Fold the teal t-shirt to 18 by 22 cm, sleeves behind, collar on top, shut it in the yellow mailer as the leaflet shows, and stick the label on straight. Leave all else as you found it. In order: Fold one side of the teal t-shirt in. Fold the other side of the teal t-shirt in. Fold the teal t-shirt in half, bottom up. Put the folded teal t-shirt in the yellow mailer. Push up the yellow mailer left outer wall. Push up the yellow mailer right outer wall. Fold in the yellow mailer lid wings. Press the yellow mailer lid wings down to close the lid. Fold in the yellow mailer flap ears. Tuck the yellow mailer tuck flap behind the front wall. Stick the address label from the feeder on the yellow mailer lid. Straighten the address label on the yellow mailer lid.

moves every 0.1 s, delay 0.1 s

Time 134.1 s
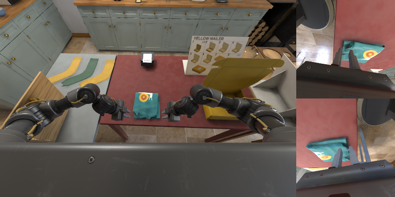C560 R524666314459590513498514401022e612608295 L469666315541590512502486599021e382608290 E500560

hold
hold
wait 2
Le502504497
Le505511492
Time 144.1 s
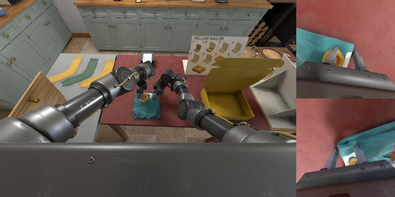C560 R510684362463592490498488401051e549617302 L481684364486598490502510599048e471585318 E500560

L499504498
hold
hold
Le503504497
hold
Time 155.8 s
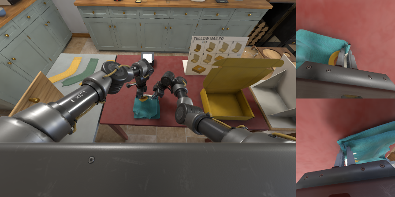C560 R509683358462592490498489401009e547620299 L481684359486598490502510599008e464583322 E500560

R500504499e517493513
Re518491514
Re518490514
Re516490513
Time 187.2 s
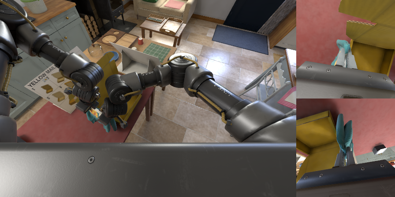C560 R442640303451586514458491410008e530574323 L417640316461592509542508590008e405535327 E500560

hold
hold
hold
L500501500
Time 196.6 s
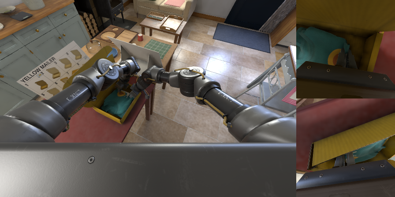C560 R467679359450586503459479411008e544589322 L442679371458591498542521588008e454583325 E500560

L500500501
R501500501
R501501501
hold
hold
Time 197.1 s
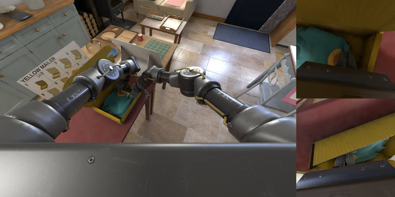C560 R467680359450586503458479411008e544589322 L442679372458591498542521588008e455583325 E500560

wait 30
R500500501
R501500502501500500504 L501500501501500499504
R501500502 L501500502
R501500502501500499510 L501500503501500499510
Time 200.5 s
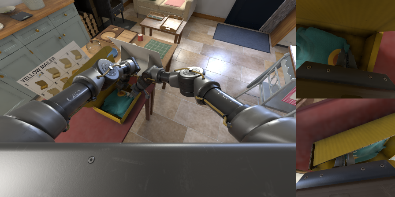C560 R467680359450586504459480411008e545589322 L442679372458591499542520589008e453582325 E500560

R501499502501500499500 L501500502501500500500
R501498502502500500505 L501499503502500500505
R501499502 L501499502502500499500
R500499502501500499500 L501499502
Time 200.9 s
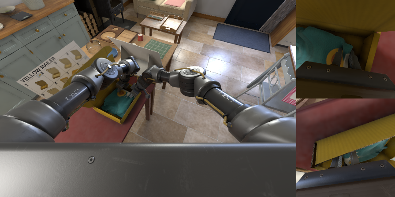C560 R468679360450587505458481411023e545589322 L442679373459591500542519589023e453582325 E500560

R500495502502500498500 L500496502502499499500
R500491502504500498500 L501492502504500498500
R502489502505500498500 L501488502506500497500
R501488502506500498500 L502488502506500497500
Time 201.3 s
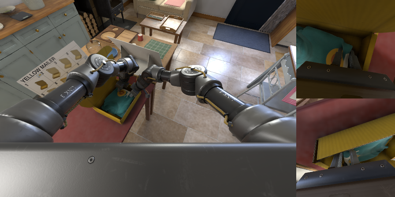C560 R468678361452587508458485410023e546588323 L442678374460592503542515590023e448578327 E500560

R501488502506500498500 L501488502505500498500e476489505
R501488502505500498500 L501488502504500498500
R502488503504500498500 L501488503504500498500
R502488503504500498500 L502488503505500497500
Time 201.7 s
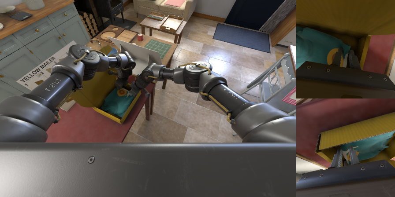C560 R469672362455588515458494410023e550585325 L443672375463592511542506590023e438572330 E500560

R502489502504500498500 L502489503505500497500
R502489503505500497500e502489504 L502489502504499498500
R502489503505500497500e502488504 L502488502504499498500
R503488502504500498500 L503487503504500498500
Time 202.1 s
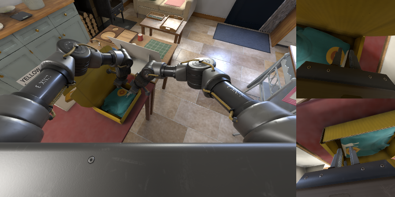C560 R469668363458588521457501410023e551581327 L444668376467593517542499591023e432567331 E500560

R505485501 L504485501
R506481499 L506482499
R507479498 L507479498
R507479498 L507479498e502482502
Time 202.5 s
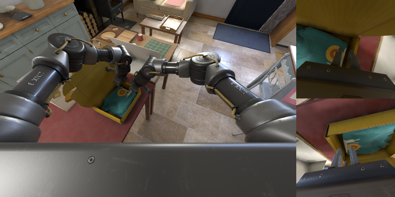C560 R472660364459588524457505410023e556575329 L446661376468593520542495590023e429561332 E500560

R506479498 L507479498
R506480498 L506480498
R504488499 L504487498
R502496500
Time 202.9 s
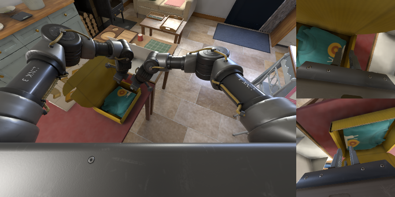C560 R474653363459588524457505410023e559571331 L448653376468593520542495591023e429555333 E500560

hold
hold
hold
hold
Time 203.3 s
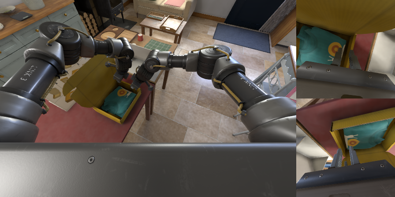C560 R474652363459588524457505410023e559571331 L449652375468593520542495591023e429555333 E500560

R500499499
hold
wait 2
R499500500e500505499
Re502516496
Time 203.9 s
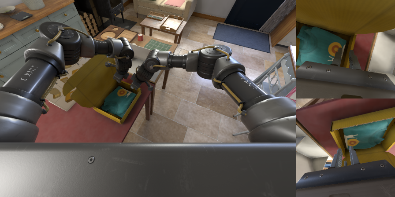C560 R474652363459588524458505410023e559571331 L449652375468593520542495591023e429555333 E500560

R500500499e504528492
Re505533489
Re501533488
Re498531487
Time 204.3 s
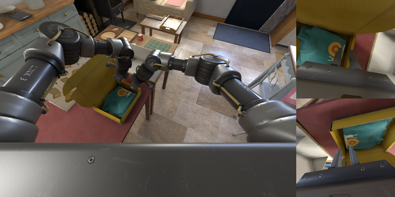C560 R474652363459588524458505410023e561580328 L449652375468593520542495591023e429555333 E500560

Re496530486
Re494530485
Re492528484
Re490527483
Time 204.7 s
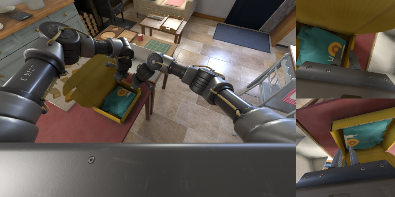C560 R474652363459588524458504410023e558596321 L449652375468593520542495591023e429555333 E500560

Re488526482
Re486525482
Re484522481
Re483521481
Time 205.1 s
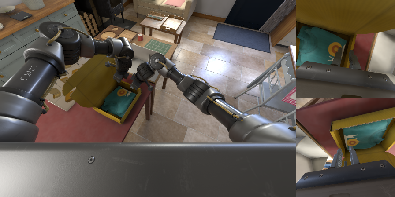C560 R474652363459588524458504409023e553606313 L449652375468593520542495591023e429555333 E500560

Re481519480
Re483516482
hold
R500500500
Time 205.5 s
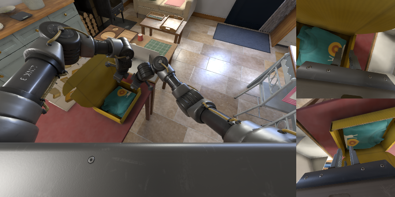C560 R474652363459588523458504409023e546612307 L449652375468593520542495591023e429555333 E500560

hold
hold
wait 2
R501500501501501500500
R505500505503505499500
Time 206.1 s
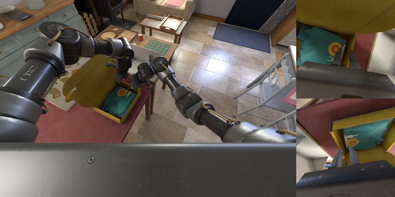C560 R474652363459588524457505410023e547612307 L449652375468593520542495591023e429555333 E500560

R510501509505510498500
R515501512507516497500
R519500512508521498500
R522498507510524499500
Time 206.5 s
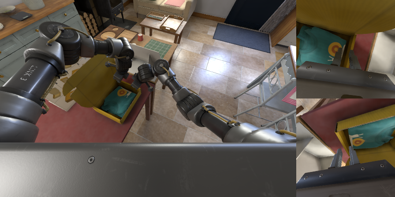C560 R479652367467587537443513419023e551616304 L449652375468593520542495591023e429555333 E500560

R526497500510527500500
R527497489509528502500
R527497477506528505500e529518480
R527499465504528507500e529519477
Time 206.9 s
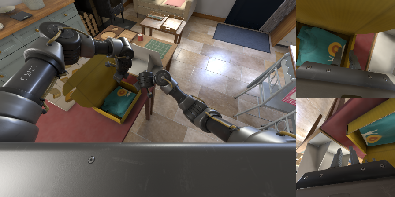C560 R488651366482581555420521444023e559621299 L449652375468593520542495591023e429555333 E500560

R526502455501527508500e529516477
R525505450498524509500e528513480
R523506449495521509500e525510480
R521507451493517508500e521508482
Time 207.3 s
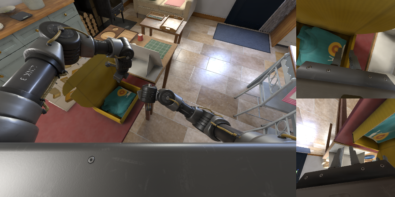C560 R500652346496580560402509482023e573629288 L449652375468593520542495591023e429555333 E500560

R517506458493514506500e516506486
R512505469495510504500e511504490
R507503482497506502500e506502494
R502501493e502501498
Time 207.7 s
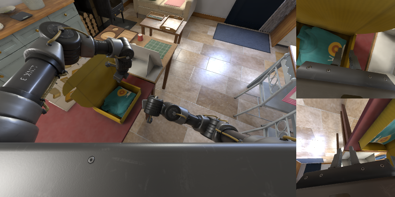C560 R506654331500584554400500499023e579631283 L449652375468593520542495591023e429555333 E500560

R500500499499500500500e499500500
Re499500500
hold
hold
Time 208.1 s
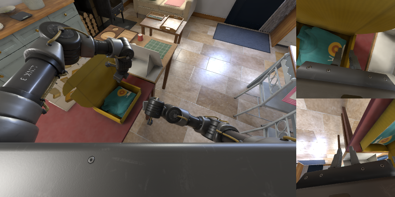C560 R507654330500585553400500500023e579631283 L449652375468593520542495591023e429555333 E500560

R500500500 L497501489
L493502478499500499503
L489502472498500499500e481495499
L488502470498500499505e484490499
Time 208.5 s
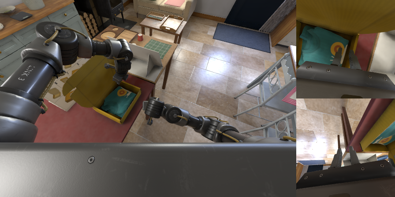C560 R506654330500585553400500500023e578631283 L447653370469593519542495591023e424554332 E500560

L488503467498500499500e483492498
Re500499500 L488504466497500499500e482497497
L487505465
L487506465497500500504
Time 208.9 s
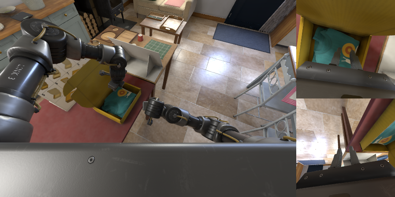C560 R507655330500585553400500500023e579631283 L443654358470594517542497591028e418553332 E500560

L487505466497500499500
L487506465
L488506466499500498500
L489507467498500498500
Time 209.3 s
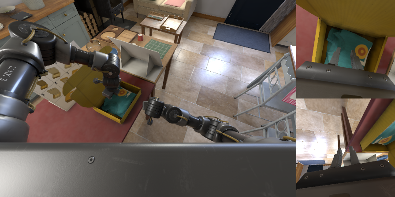C560 R507654330500585553400500500023e579631283 L437656342471595514543499591032e409555329 E500560

L488508469498500498500e484504495
L488508470499500498503
L490507472499500498500
L491507474499500498504
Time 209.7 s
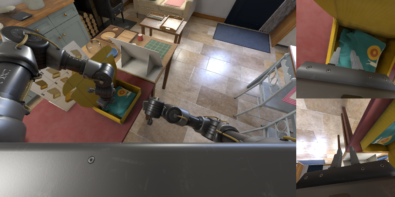C560 R507654330500585553400500500023e579631283 L432660329474596513543499590035e402557327 E500560

L491508476499500498500
L492507478
L495504487
L498502495499500500500
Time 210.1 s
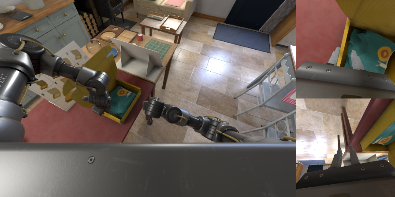C560 R507654330500585553400500500023e579631283 L429662321477596512543499590036e398560325 E500560

hold
hold
hold
L500505499
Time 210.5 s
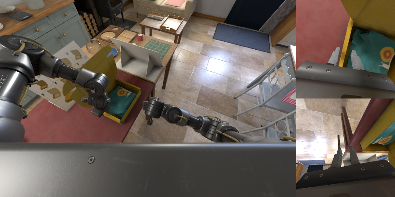C560 R507654330500585553400500500023e579631283 L428663319477597511543500590036e398561325 E500560

L500511499500500500497
L499516499
L499518499
L499517498
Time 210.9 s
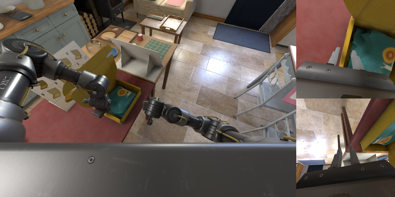C560 R507654330500585553400500500023e579631283 L428667319476597511543500590032e398564325 E500560

L500514499
L500508500
hold
hold
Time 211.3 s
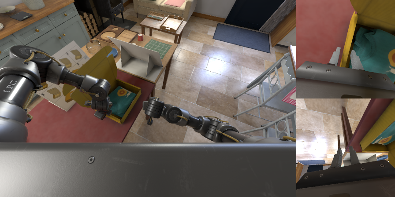C560 R507654330500585553400500500023e579631283 L428672319476597511543500590033e398569324 E500560

hold
L500499499500500500497
hold
L500500500500500500496
L501500500500500500497
hold
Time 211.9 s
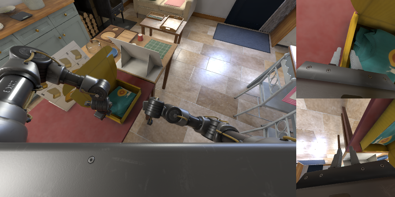C560 R507654330500585553400500500023e579631283 L428672319477597511543500590029e398569323 E500560

L500500500500500500497
hold
L500500500500500500497
hold
